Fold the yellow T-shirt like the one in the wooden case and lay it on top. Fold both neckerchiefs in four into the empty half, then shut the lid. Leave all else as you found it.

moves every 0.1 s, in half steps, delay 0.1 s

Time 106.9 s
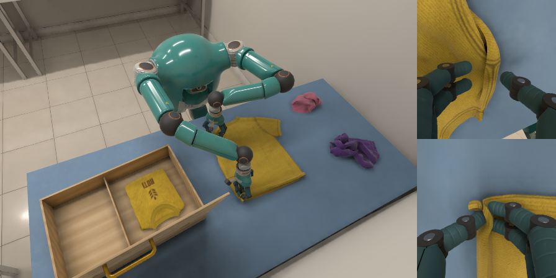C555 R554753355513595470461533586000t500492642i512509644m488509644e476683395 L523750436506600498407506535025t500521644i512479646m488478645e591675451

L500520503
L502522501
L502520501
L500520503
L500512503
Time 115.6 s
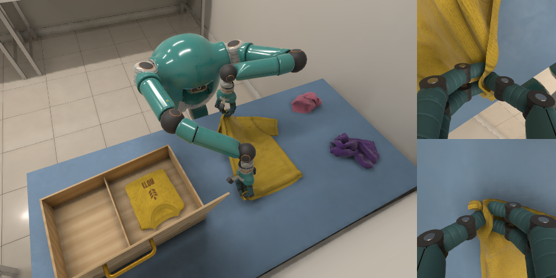C555 R555745354513595471461532586000t500492642i512509644m488509644e478680397 L534722446506600498407506535000t500505642i512493645m488494644e602659467

R506472492
R509472491498498499500
R510470490496498499500
R510472490496500499500
R509476491497500498500
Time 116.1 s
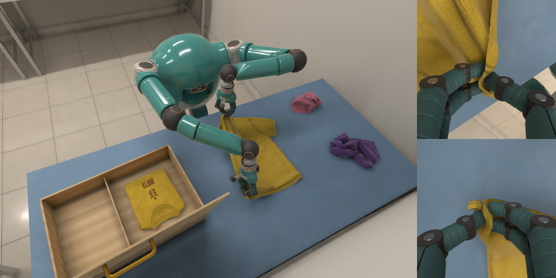C555 R557738352514594470460534585000t500492642i512509644m488509644e480677398 L534722446506600498407506535000t500505642i512493645m488494644e602659467

R502500494
R497526498
R493540500502500501500
R493542500
R493542500502500501500
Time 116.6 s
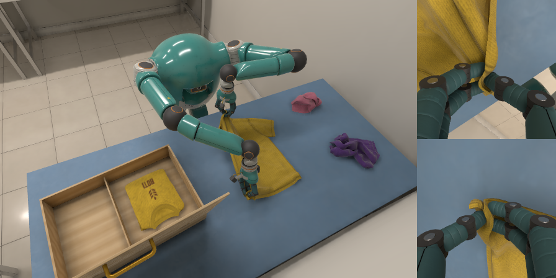C555 R557741352514594470460533585000t500492642i512509644m488509644e479680398 L534722446506600498407506535000t500505642i512493645m488494644e602659467

R492540501
R492532504503500502500
R490524507505502503500
R490520510505502503500
R490520510506500502500
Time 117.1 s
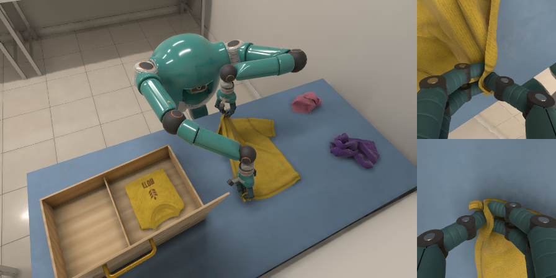C555 R555750354512596473460529587000t500492642i512509644m488509644e478683397 L534722446506600498407506535000t500505642i512493645m488494644e602659467

R491520509506500502500
R491518509505500503500
R494512505503500502500
hold
hold
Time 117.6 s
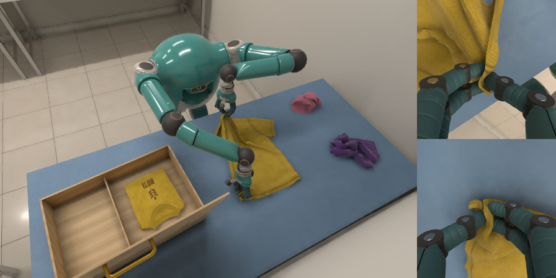C555 R553753357510597477459525588000t500492642i512509644m488509644e478685396 L534722446506600498407506535000t500505642i512493645m488494644e602659467

hold
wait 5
R502502497502500501500t500521488i500483492m500483492
R503502495503500502500t500519489i500484493m500484493
R503502495503500502500t500514493i500489495m500489495
R502502494503500502500t500500499i500499500m500499500
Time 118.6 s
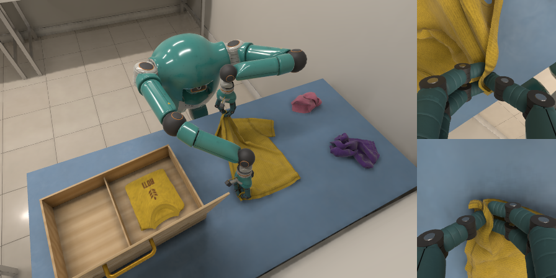C555 R553754356509597479459523588000t500492642i512509645m488510645e480686397 L534722446506600498407506535000t500505642i512493645m488494644e602659467

R503502492504500501500t500491503i500507502m500506502
R503502492t500489503i500509502m500508502
R503502492502500501500t500487503i500511501m500510501
R505500493503500502500t500494501i500506501m500506501
R506500495505500503500t500494500i500506500m500506500
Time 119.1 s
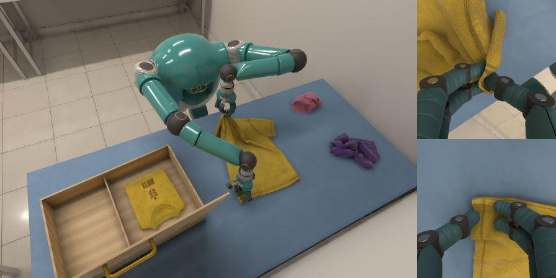C555 R554754354508598482459519589022t500480646i512519647m488519647e484688400 L534722446506600498407506536000t500505642i512493645m488494644e602659467

R503500495i500503500
R503500495503500502500t500494500i500505500m500505500
R502498494t500497500
R501486498500500500500t500496500i500504500m500504500
R498470499497500498500t500497500i500504500m500504500
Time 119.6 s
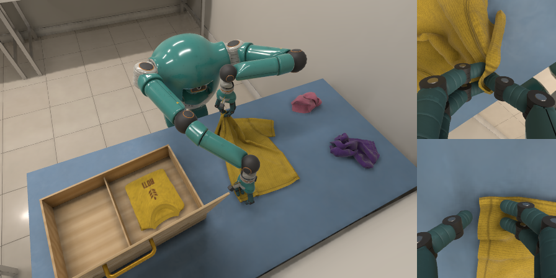C555 R554754353506599486458515590034t500474646i512525647m488525647e489689403 L534722446506600498407506535000t500505642i512493645m488494644e602659467

R497462498495500497500t500496500i500504500m500504500
R494464501495500497500t500497500m500504500
R482464512498500499500t500497500i500503500m500503500
R466466520503500502500t500497500i500503500m500504500
R458468524507500505500t500496500i500504500
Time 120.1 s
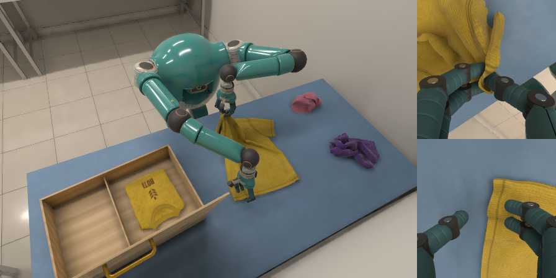C555 R552744354508598483459519589044t500469646i512530647m488530647e479681397 L534722446506600498407506535000t500505642i512493645m488494644e602659467

R459468527508500503500m500503500
R460468528508500503500t500496500i500504500m500503500
R460470525508500503500i500504500m500504500
R460468525506500502500t500496500i500504500m500504500
R460468525508500503500i500503500m500504500
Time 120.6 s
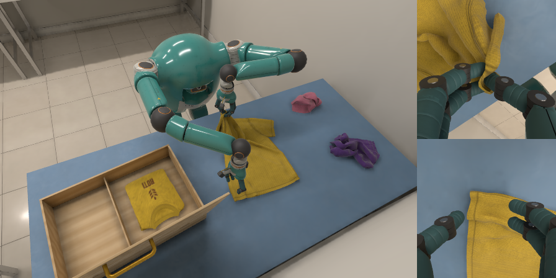C555 R540735361505599488458513590054t500464646i512535647m488535647e465673392 L534722446506600498407506535000t500505642i512493645m488494644e602659467

R461468527508500503500t500496500i500504500m500504500
R461468527508500503500t500496500i500504500m500504500
R460468525508500503500t500496500i500504500m500504500
R459470527508502503500t500496500i500504500m500504500
R463480535507500500500
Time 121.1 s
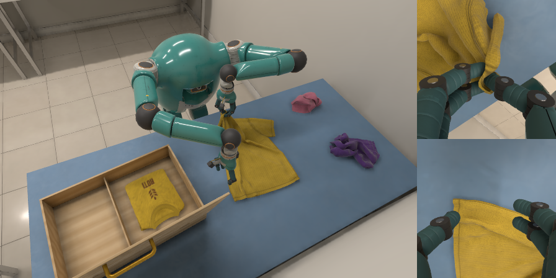C555 R529726369503600494458506590064t500459646i512540647m488540647e454668391 L534722446506600498407506535000t500505642i512493645m488494644e602659467

R464492543507500497500t500498500i500503500m500502500e458484497
R465498546507500497500
R465496546508500496500t500498500i500502500m500502500
R466496547508500496500
R466498547508500496500t500497500i500502500m500503500
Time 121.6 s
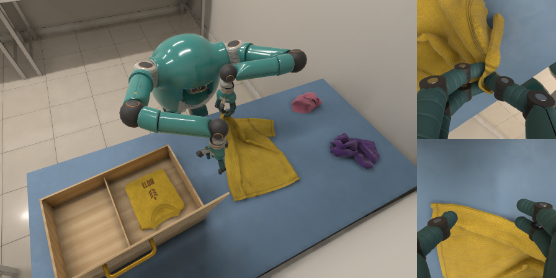C555 R520724381506600500458502591070t500456646i512543647m488543647e441665390 L534722446506600498407506535000t500505642i512493645m488494644e602659467

R466496547508500496500t500498500
R465496546510500497500t500498500i500503500m500503500
R465496546510498497500i500502500
R465496546508498496500t500498500i500503500m500502500
R466496547508500496500t500498500i500502500
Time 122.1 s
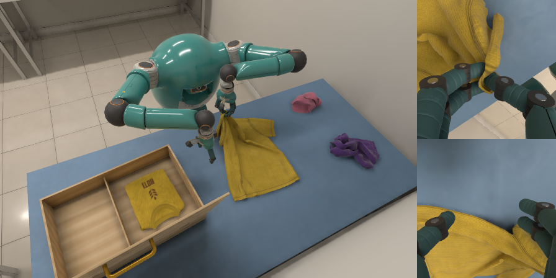C555 R510723394509599507457498590076t500453646i512546647m488546647e429664391 L534722446506600498407506535000t500505642i512493645m488494644e602659467

R469498544507500497500
R480498528
R494498508503500500500
hold
hold
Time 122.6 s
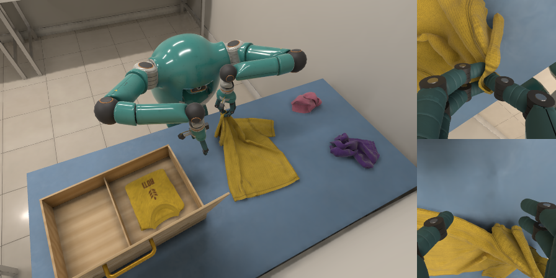C555 R505722401511599511457495590079t500452646i512547647m488547647e423664392 L534722446506600498407506535000t500505642i512493645m488494644e602659467

hold
R505512511502500494500t500501500
R508522523505500486500t500506500i500497500m500497500e484508501
R510524527507500483500t500503500
R510524527509500484500t500506500i500495500m500495500
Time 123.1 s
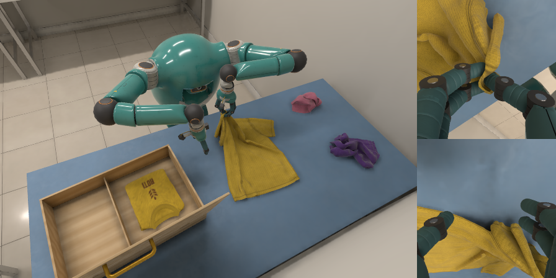C555 R506725404518598513457496590075t500454646i512546647m488546647e421666392 L534722446506600498407506535000t500505642i512493645m488494644e602659467

R510526527508500486500t500516498i500487499m500487499
R510526527506500485500t500503500i500495500m500496500
R512524528507500483500t500506500i500494500m500494500
R510524527509500484500t500496500i500501500m500501500
R510526527509500484500t500498500
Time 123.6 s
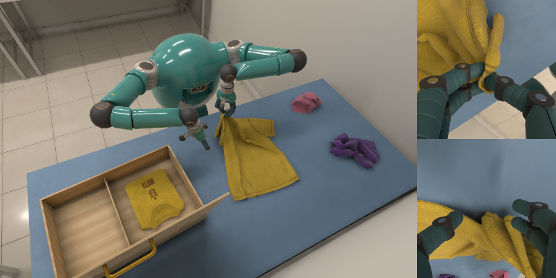C555 R510732412531593520456496590057t500463645i512537647m488537647e417672392 L534722446506600498407506535000t500505642i512493645m488494644e602659467

R510526527506500485500t500499500i500499500m500499500
R510524527506500485500m500499500
R510524527509500484500t500503500i500496500m500497500
R510526527509500484500t500506500i500496500m500496500
R510524524506500485500t500502500i500498500m500498500
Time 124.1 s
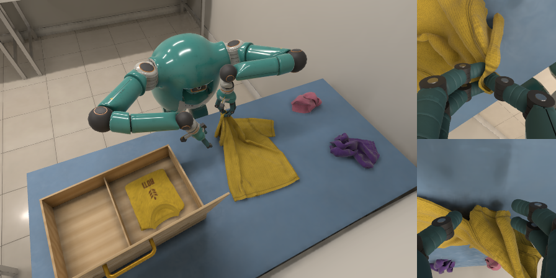C555 R513739419544586526456496590056t500463645i512536647m488536647e414678392 L534722446506600498407506535000t500505642i512493645m488494644e602659467

R506514516t500507499i500495499m500495499
R503504507502500497500t500499500i500500499m500499500
Ri500501500m500501500
hold
R500502500i500500501m500501500
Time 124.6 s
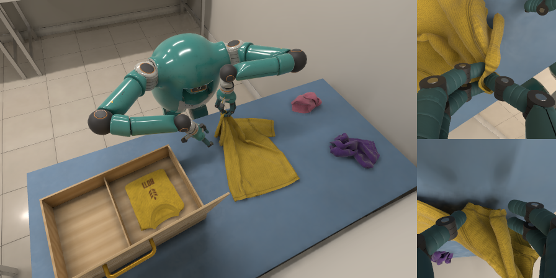C555 R514741422549582528455496589051t500466645i512534646m488534646e413680392 L534722446506600498407506535000t500505642i512493645m488494644e602659467

R504504508501500496500
R508508516503502490500t500501500
R511508523502502487500m500499500e497506500
R511508523502502487500t500500501m500500501
R511508523504502488500t500503500i500497500m500497500
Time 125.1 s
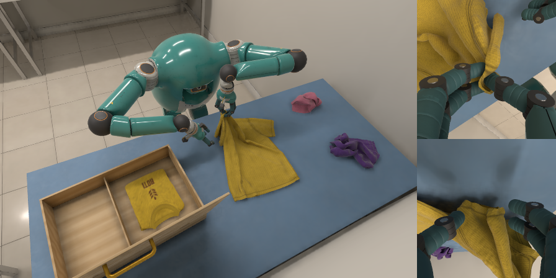C555 R516743425556578529456498590051t500466645i512533647m488534646e412682392 L533722446506600498407506535000t500505642i512493645m488494644e602659467

R509510521505502486500t500501500i500498500m500498500
R512508521503502485500t500504499i500497499m500497499
R510508520504502488500t500501500i500499500m500499500
R512508518m500499500
R515508513500500497500m500500501
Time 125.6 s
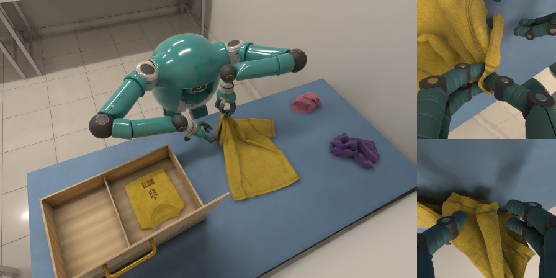C555 R519745431564570530458500591046t500468645i512531647m488531646e413687391 L533722446506600498407506535000t500505642i512493645m488494644e602659467

R517508510t500504500i500497500m500498500
R517510510t500502500i500498500
R516510509t500504499i500496499m500496499e523506492
R516508509t500499500i500499500m500499500
R509504504t500499500
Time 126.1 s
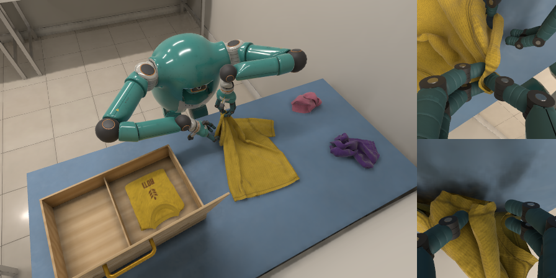C555 R524747434565570530458500591040t500471645i512528646m488529646e419690389 L533723446506600498407506536000t500505642i512493645m488494644e602659467

Ri500501500
hold
R500500500i500499500
Rt500505499i500496499m500496499
Rt500502500i500498500m500497500
Rt500506499i500495499m500495499
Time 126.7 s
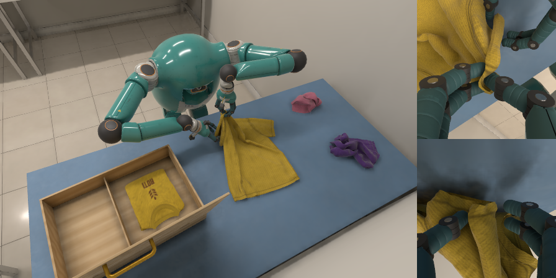C555 R525748434565570530458500591037t500473645i512526646m488527646e419690389 L534722446506600498407506535000t500505642i512493645m488494644e602659467

Rt500502501i500498501m500498501
Rt500504500i500497500m500497500
Rt500510497i500492498m500492498
Rt500502500i500498500m500498500
Rt500508498i500494499m500494499
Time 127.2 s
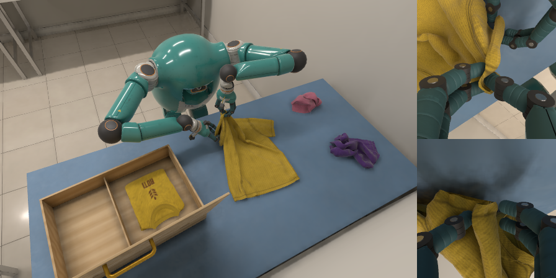C555 R525748434565570530458500591023t500481644i512520645m488521645e419690389 L534722446506600498407506535000t500505642i512493645m488494644e602659467

Rt500496502i500502501m500502501
Rt500499502i500500501m500499501
Rt500500501i500499500m500499500
Ri500498501m500498501
Rt500505498i500497499m500497499
Rt500511496i500492498m500492498
Rt500501500i500499500m500498500
Rt500503499i500496499m500496499
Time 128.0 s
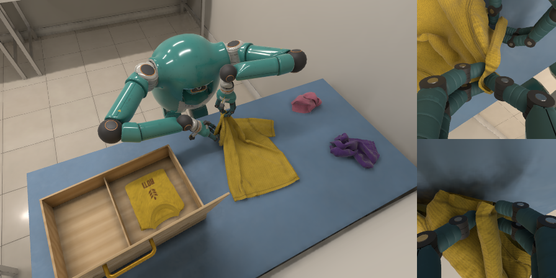C555 R525748434565570530458500591011t500487643i512515645m488515645e419690389 L534722446506600498407506535000t500505642i512493645m488494644e602659467

Rt500505499i500494499m500494499
Rt500507498m500494498
Rt500510496i500492497m500492497
Rt500510496i500492497m500491497
R502500501t500509497i500493498
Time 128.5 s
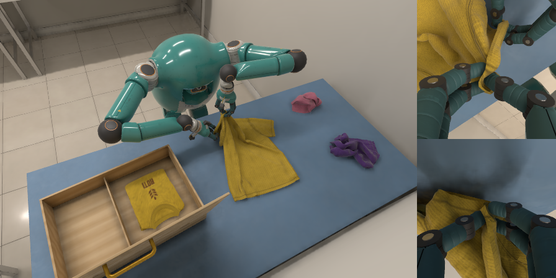C555 R525748434565570530458500591000t500494641i512509644m488509644e419690389 L534722446506600498407506535000t500505642i512493645m488494644e602659467

Rt500510496i500491497m500492497
Rt500515492i500486494m500487494
Rt500517490i500484493m500485493
Rt500519489i500482492m500483493
Rt500519488m500483492
Rt500520488i500482491
Ri500481491
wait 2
R487498493499500504500m500483491 L493510500e496498495
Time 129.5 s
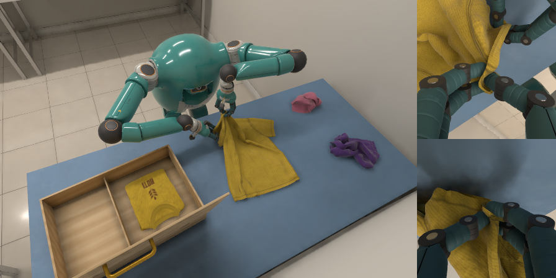C555 R525748434565570530458500591000t500495642i512507645m488506644e419690389 L534722446506600498407506535000t500505642i512493645m488494644e602659467

R475496487497500508500 L487518501e491500489
R470494483496500509500 L483522500
R469496485496500509500 L483522500
R469494485496500509500 L484522501
R470494483496500509500 L483522503
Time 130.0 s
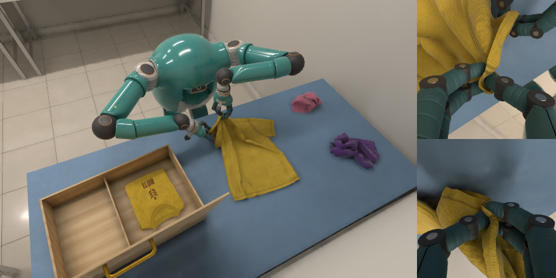C555 R517746430559576527458500591000t500495642i512507645m488506644e414684391 L529728446506600498407506535000t500505642i512493645m488494644e599661462

R470494483496500509500 L483522500
R472496485496498509500 L484522501
R475498487496492509500 L487526501
R478502489494486508500 L487530501
R479504488494484508500 L487532501
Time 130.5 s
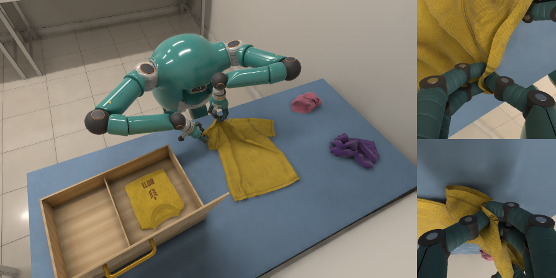C555 R510746427551582527453501588000t500495642i512507645m488506644e409681393 L525735446506600498407506535000t500505642i512493645m488494644e595665457

R479504488496484509500 L489532502
R481504489496484509500 L490532500
R481504489494484508500 L488532499e490514486
R481504489494484508500 L487534501e486514485
R483504490494484508500 L487530501
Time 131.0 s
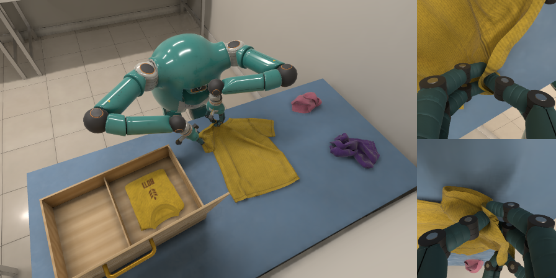C555 R504747424540587530440500580000t500495642i512507645m488506644e408680394 L522744447506600498407506536000t500505642i512493645m488494644e592669453

R490502493497490505500 L493518500t500485492i500514493m500513494
R497500498 Lt500499500i500502499m500501500
Lt500508503i500494501m500494502
L502500501t500510504i500493502m500492502
Lt500510504i500493502m500492502
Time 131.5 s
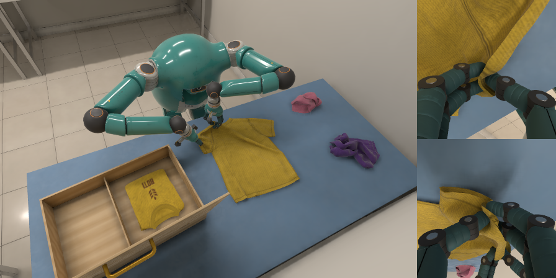C555 R502747423537588530437500577000t500495642i512508645m488506644e409680394 L521746447506600498407506536004t500511644i512489646m488490646e591671452

Lt500507501i500494501m500494501
Li500497500
hold
hold
Lt500502500i500497500m500497500
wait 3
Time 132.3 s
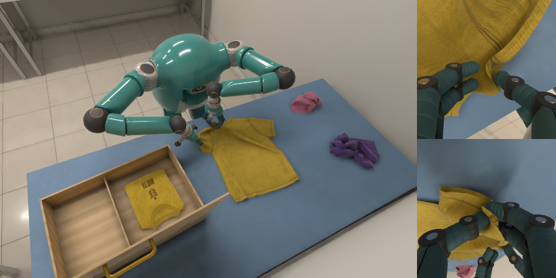C555 R502747423537588530437500577000t500495642i512508645m488506644e409680394 L521746447506600498407506536021t500520646i512481647m488481647e591671452

Lt500503500i500497500m500497500
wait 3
L500498500t500503500i500497500m500497500
R498500499497498505500e510490497 L504480501
R498502499494496508500e516486494 L512460501t500503500i500496500m500497500
R500502497490496510500 L515450503t500503500i500497500m500497500
R498500496490496510500 L515450503t500504500i500497500m500497500
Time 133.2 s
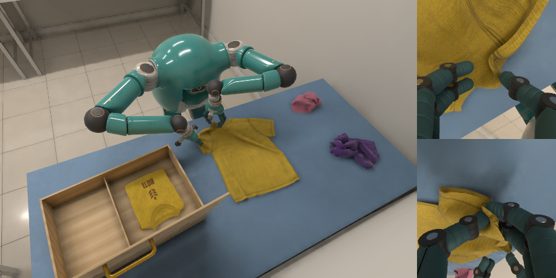C555 R502748422533590528435500576000t500495642i512508645m488506644e412677393 L523740447506600498407506536031t500525646i512476647m488476647e593666455

R495500497490496510500 L513450502i500497500m500496500
R497502498491496509500 L514452500500498500500t500503500i500497500
R497502498494494508500 L525458496500488500500t500504500i500496500m500496500
R498502496494496508500 L533464492502476501500
R498502496494496505500 L535468488502470501500t500505500i500495500m500495500
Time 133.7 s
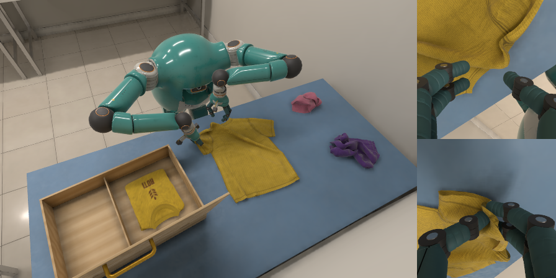C555 R501748421524594522432500573000t500495642i512508645m488506644e416676391 L528728447506600498405506530042t500530646i512471647m488471647e599660463

R495502497494496505500 L535468488499468502500t500503500
R495502497494496505500 L535468488499468502500t500505500i500494500m500495500e522480538
R497502498494496505500 L535468488500470500500t500503500i500497500
R497502498494496505500 L537468487500470500500t500505500i500495500m500495500
R495504497495496507500 L537468487500468500500
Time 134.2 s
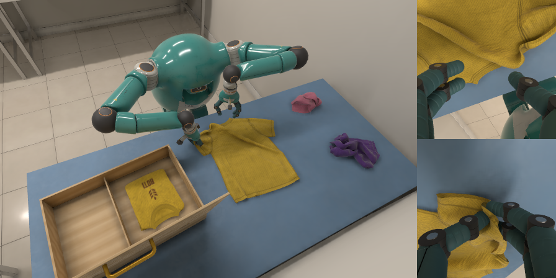C555 R500749421519597517430501571000t500495642i512508645m488506644e419675391 L538719443505600499400505501053t500536646i512465647m488465647e605656472

R495504497495496507500 L535468488500468500500t500506500i500494500m500494500
R495502497494496505500 L535468488500470500500t500503500i500496500m500497500
R495502497494496505500 L535468488499470502500t500506500i500494500m500494500
R497504498494496505500 L537468490499470502500t500504500i500496500
R497504498494496505500 L537468490502470501500t500506500i500494500m500494500
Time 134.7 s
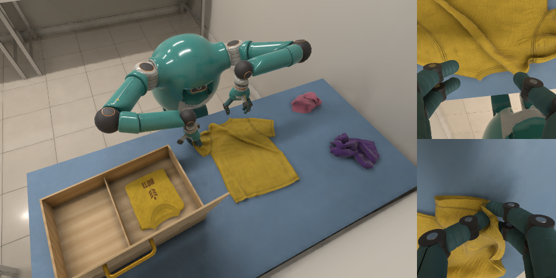C555 R498750419513598513427501568000t500496642i512508645m488506644e422675390 L548710440504600500404504472067t500543646i512458647m488459647e609654480

R495502497494496505500 L535468488502470501500i500496500
R495502497494496505500 L535468488500470500500t500505500i500495500m500495500
R495502497495496507500 L535468488500470500500t500504500i500496500e505486523
R495502497495496507500 L535468488500468500500t500505500i500495500m500494500
R497502498494496505500 L535468488500468500500
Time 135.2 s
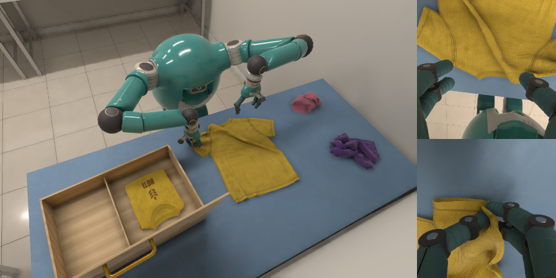C555 R497750418507599508424500565000t500496642i512508645m488506644e425674390 L558701437503600502416503445080t500549646i512452647m488452647e611652486

R495504497494496505500 L535468488499470502500t500505500i500494500m500494500
R495504497495496504500 L535470488499470502500i500496500m500497500
R498502499498498503500 L525480489500472500500t500503500i500496500m500497500
L515488489500476500500t500503500
L510494490500478500500
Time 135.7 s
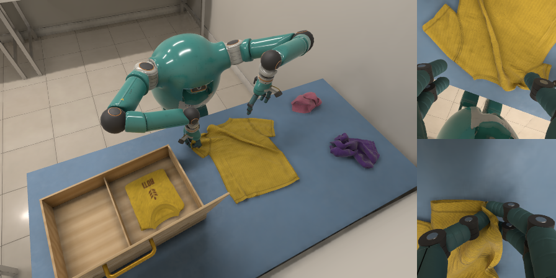C555 R496751418503600504423500563000t500496642i512508645m488506644e427674389 L566694434501600502435502424092t500555646i512446647m488446647e612651489

L510494490500476500500i500498500m500498500
L510494490501476498500
L510492490500476500500t500501500
L510492490500476500500m500499499
L510494490500476500500t500502499i500498499m500498499
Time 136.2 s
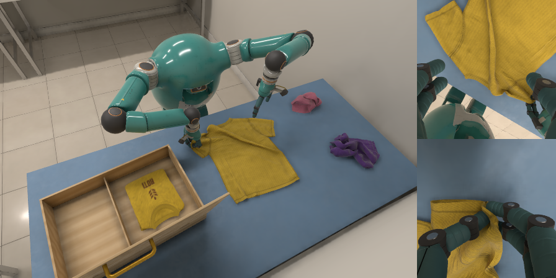C555 R496751418503600504423500563000t500496642i512508645m488506644e427674389 L568692431501600502453502412095t500557646i512444647m488444647e611650488

L508494489500478500500t500501500e494490501
L508494489500478500500t500502500i500498500m500498500
L510492490500476500500i500499500
L511494491500476500500i500499500m500498500
L510494490500476500500m500499500
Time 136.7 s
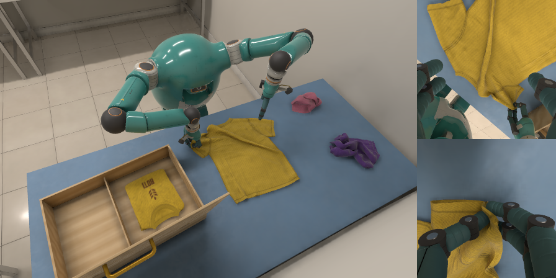C555 R496751418503600504423500563000t500496642i512508645m488506644e427674389 L571691428500600503474503403100t500559646i512442647m488442647e610648488

L508494489500476500500t500501500i500499500m500499500
L511492488500476500500
L510492490500478500500t500501500i500498500m500499500
L510492490500478500500t500501500i500499500m500499500
L510494490500476500500t500502500i500499500m500498500
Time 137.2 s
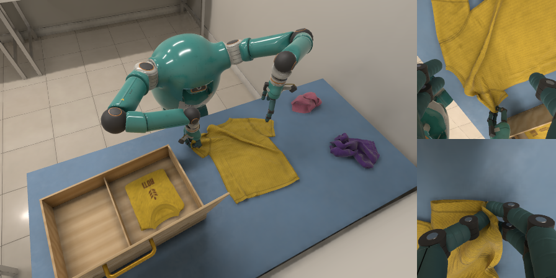C555 R496751418503600504423500563000t500496642i512508645m488506644e427674389 L574689425500600503496503400103t500561646i512440647m488441647e609648487

L510494490500476500500t500501500i500499500
L510494490500478500500m500499500
L506496495500486500500
hold
L500500500
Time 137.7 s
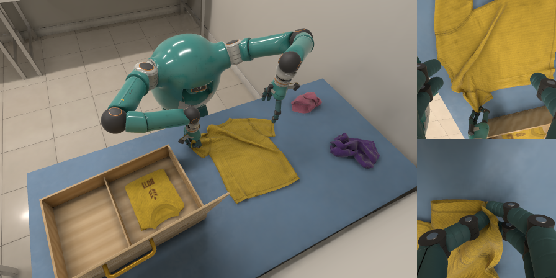C555 R496751418503600504423500563000t500496642i512508645m488506644e427674389 L576687423499600503514503401105t500562646i512440647m488439647e608647486

hold
L503500502m500501500
L517506517500496500500
L534512532500492500500t500499500m500499500
L542514537500490500500t500495500i500503500m500502500
L544514539500490500500t500498500i500502500e521508550
